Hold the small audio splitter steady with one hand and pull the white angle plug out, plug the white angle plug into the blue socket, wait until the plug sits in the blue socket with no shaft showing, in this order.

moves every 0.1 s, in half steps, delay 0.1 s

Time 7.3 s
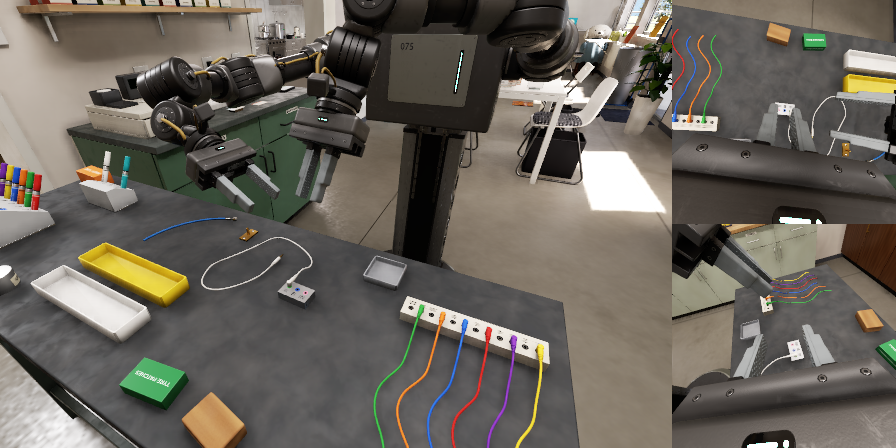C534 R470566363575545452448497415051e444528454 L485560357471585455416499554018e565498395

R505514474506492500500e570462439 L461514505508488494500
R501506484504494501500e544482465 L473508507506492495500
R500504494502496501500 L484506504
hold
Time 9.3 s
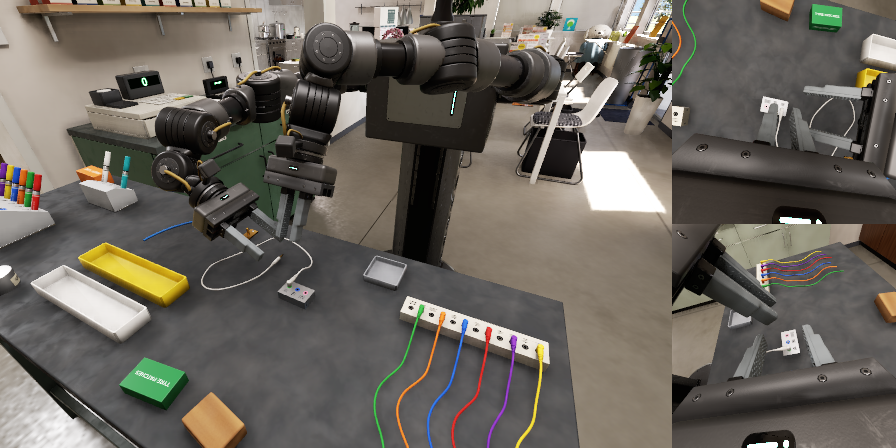C534 R471586359578547458452500412051e455540445 L478580357477588458412500548018e550519409

R500532500e500534500 L500532500e500534500
R500532500e500534500 L502534501e501534498
R502536501e500536500 L502534501e501536498
R502534501e500534500 L500532500e500534500
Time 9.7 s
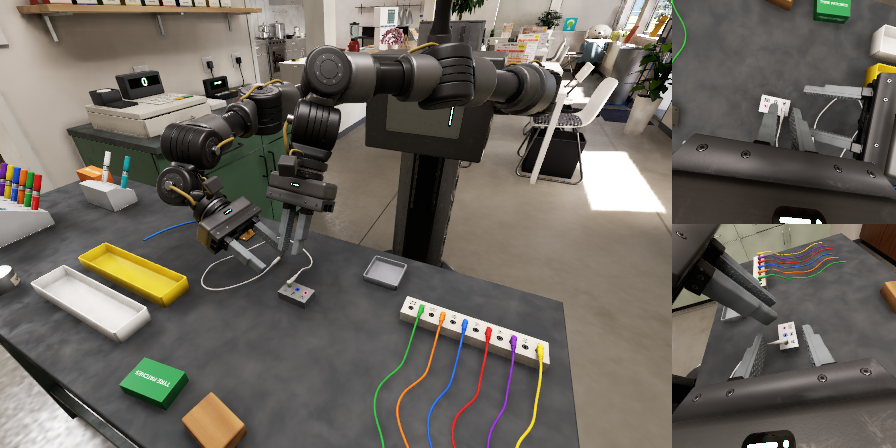C534 R471593359578547458452500412051e455548445 L478588358477588458412500548018e550527409

R500532500e500532500 L500532500e499532502
R500530500e500532500 L499532502e499532502
R500526500e500530500 L500526500e499530502
R500514500e500520500 L500514500e499522504
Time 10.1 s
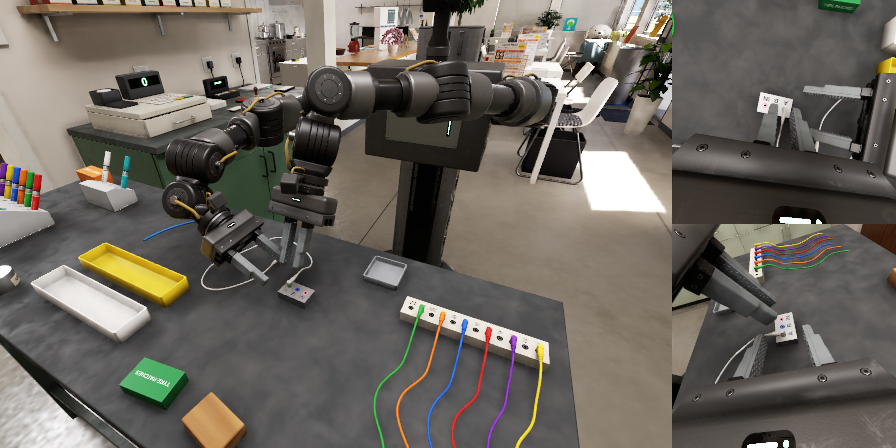C534 R471600359578547458452500412051e455554445 L478594357477588458412500548018e550533410

Re500508500 Le500510506
hold
hold
hold
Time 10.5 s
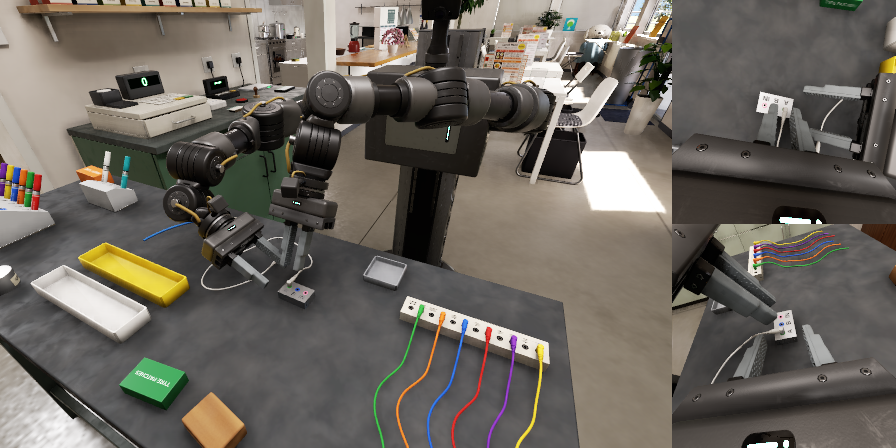C534 R471600359578547458452500412051e455555445 L478594358477588458412500548018e550535410

R507514498
R512524495502500501500 L500502500
R514528494 L500502500
R512524493 L501504498
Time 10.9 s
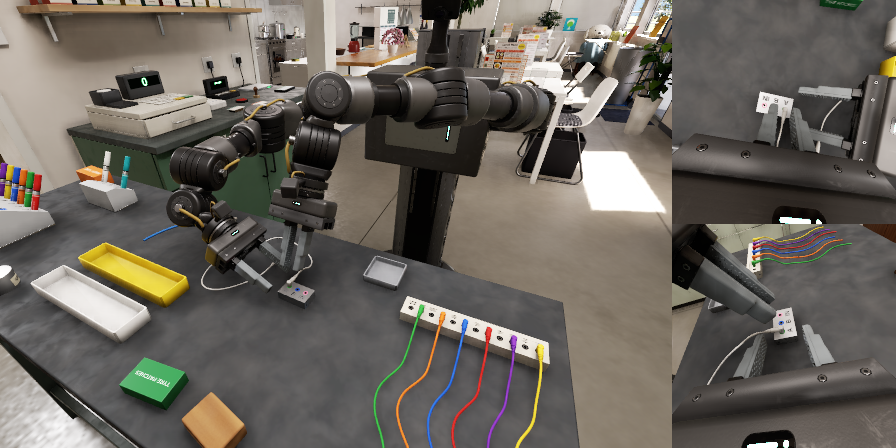C534 R473604358577547458452500412051e456557445 L478595357477588458412500548018e550535411

R512520495 L498504499
R509516496 L498506499
R504510499 L498506499
R502506499500500500460 L496506499e505498497
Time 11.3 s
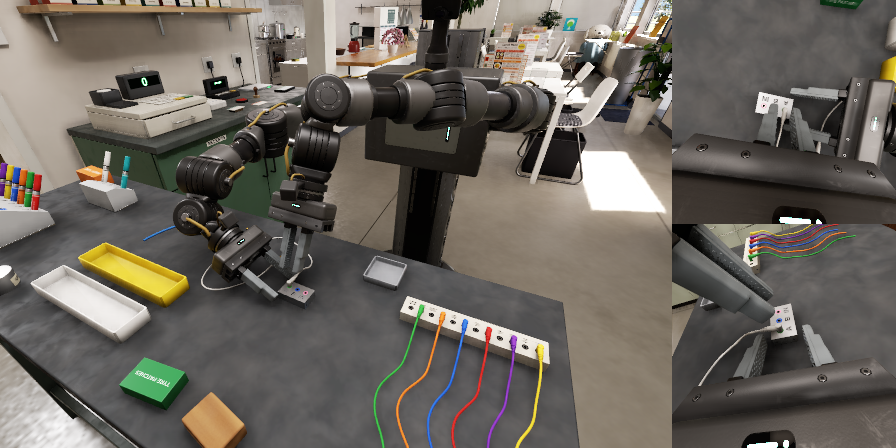C534 R475607357577547458452500412051e457560444 L478596357477588458412500548018e549536411

R502502501500500500460 L494506500498500501500e507486496
R502500501500500500460 L499508498e507480496
R500500500500500500460 L501510498500500500500e505490497
R500502500500500500490 L501510498e501500498
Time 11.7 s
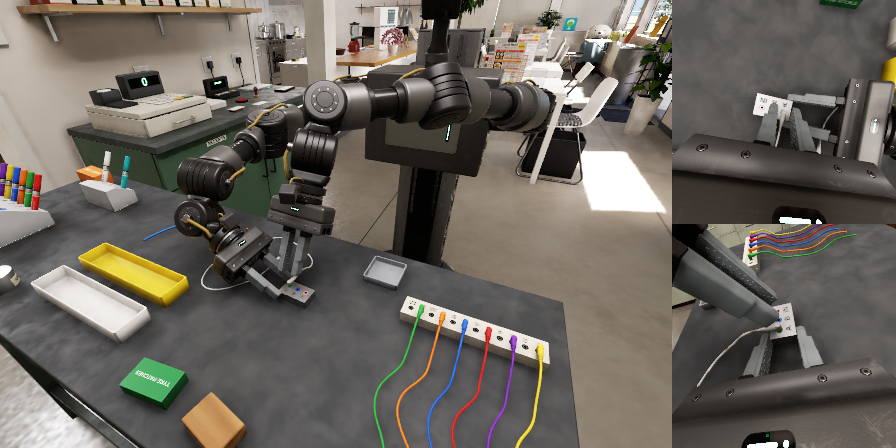C534 R475608357578547458452501412034e457560444 L477598357477587457412500548018e550533411

R500502500500500500490 L500508500
R500504500502500501490 L500504500
hold
hold
